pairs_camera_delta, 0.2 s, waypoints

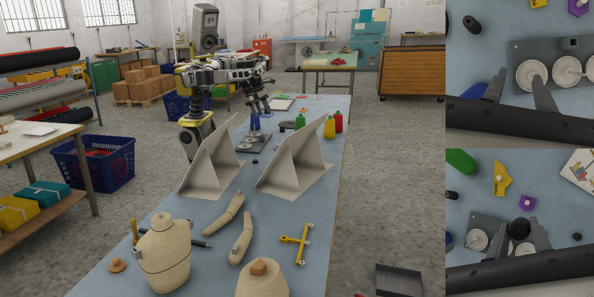R 244 -214 1802, 43 82 36, 9 36 -93, 33. L 218 -209 2050, 35 93 11, -63 32 -71, 42. Base. Camera 712, -6 -93 -37

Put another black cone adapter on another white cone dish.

R: position x=+0 y=+0 z=+0 grip=-10 | L: position x=+67 y=-9 z=+20 rotation rx=-1.2 ry=-17.2 rz=-6.8 grip=+18 | base forward=+0 left=+0 turn_left=+0.0
